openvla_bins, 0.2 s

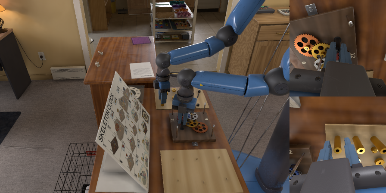R 94 14 1186, 3 82 58, -22 -56 80, 31. L 171 109 1016, 2 81 58, -93 -19 31, 11. Base. Camera 752, -2 -81 -58

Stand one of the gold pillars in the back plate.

128 128 128 128 128 128 0 128 128 128 128 128 128 1 128 128 128
